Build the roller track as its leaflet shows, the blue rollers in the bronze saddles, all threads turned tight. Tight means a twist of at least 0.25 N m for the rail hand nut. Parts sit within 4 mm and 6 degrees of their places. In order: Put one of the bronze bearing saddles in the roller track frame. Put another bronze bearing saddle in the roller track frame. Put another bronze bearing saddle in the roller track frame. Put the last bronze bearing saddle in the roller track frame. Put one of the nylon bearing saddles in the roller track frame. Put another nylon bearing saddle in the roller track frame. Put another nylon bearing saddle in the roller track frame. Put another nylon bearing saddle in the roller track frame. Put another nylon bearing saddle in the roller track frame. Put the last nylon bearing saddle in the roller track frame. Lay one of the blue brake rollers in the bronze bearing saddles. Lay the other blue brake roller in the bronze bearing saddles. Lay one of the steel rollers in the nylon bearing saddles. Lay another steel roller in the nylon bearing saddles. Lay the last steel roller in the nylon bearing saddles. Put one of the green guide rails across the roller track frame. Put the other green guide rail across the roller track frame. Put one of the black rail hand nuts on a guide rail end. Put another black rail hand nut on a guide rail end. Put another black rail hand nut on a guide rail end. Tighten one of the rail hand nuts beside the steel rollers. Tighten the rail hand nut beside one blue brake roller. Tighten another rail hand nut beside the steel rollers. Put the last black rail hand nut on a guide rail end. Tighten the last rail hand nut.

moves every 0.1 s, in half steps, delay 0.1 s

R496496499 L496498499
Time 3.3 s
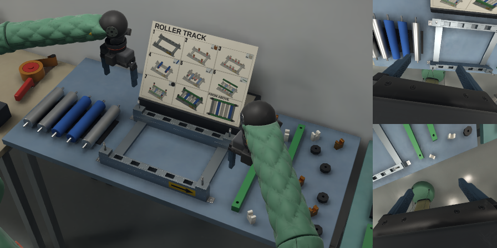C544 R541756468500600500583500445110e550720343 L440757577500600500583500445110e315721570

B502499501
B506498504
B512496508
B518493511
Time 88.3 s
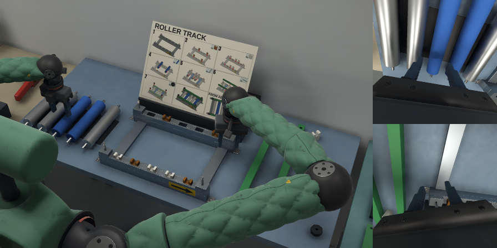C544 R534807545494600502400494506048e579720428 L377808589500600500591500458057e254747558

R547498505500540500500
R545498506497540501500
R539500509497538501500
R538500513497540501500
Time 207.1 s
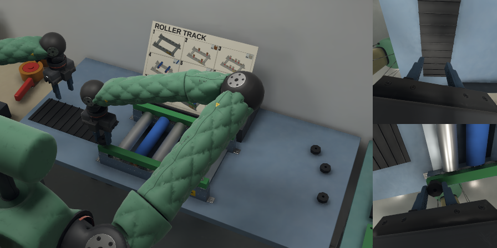C544 R424799543501600500591499458034e534706496 L382789597500600500560500580051e261739562

hold
R501498496
R500496496
hold
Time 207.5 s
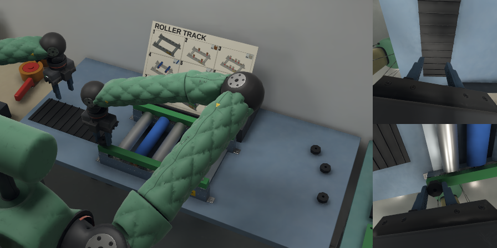C544 R424800543501600500591500458034e535707497 L382789597500600500560500580051e261739562

hold
hold
hold
R501498496
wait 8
R501498496500500500510
hold
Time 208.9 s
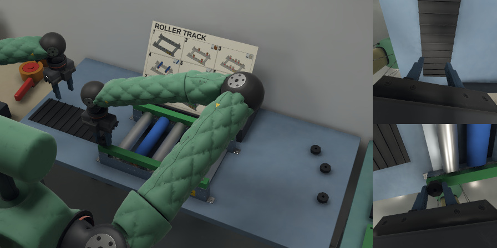C544 R424800543501600500591500458034e535707497 L382789597500600500560500580051e261739562

hold
hold
R501488498
R503458497
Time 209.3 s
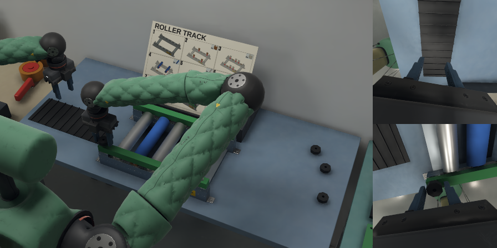C544 R424800543501600500591500458044e535707497 L382789597500600500560500580051e261739562

R515432495500500500508
R545428494500502500500e534478457
R578442492500506500500e553488439
R602474490500506500500e567508432
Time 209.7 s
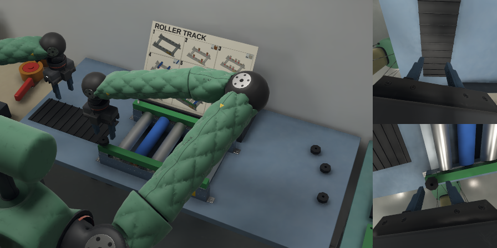C544 R428789543501600500590499457052e539702490 L382789597500600500560500580051e261739562

R611502491500506500500e571528433
R614514493500508500500e570532430
R614516493500508500500e563532430
R613514490500506500500e560532427
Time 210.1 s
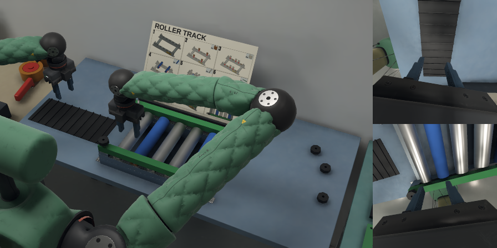C544 R451788542500600500588500453052e554705474 L383789597500600500560500580051e261739562

R611516489501506498500e554534431
R615516491501508498500e551534428
R615516491500508500500e544532429
R615514491500506500500
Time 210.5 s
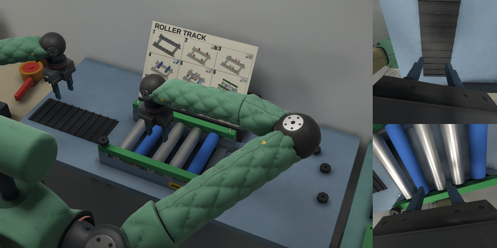C544 R475791540500600500586500448052e566711457 L382789597500600500560500580051e261739562

R615514491501506498500
R611516491501508498500e529530441
R612514492500508500500
R612514492500506500500
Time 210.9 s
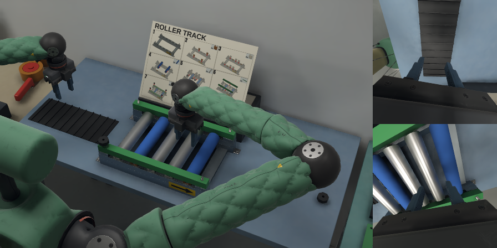C544 R499795539500600500583500444052e575717440 L382789597500600500560500580051e261739562

R613516490501506498500e521530446
R613516490501508498500e517526451
R612514492500508500500e515526456
R612514492500506500500e513528462
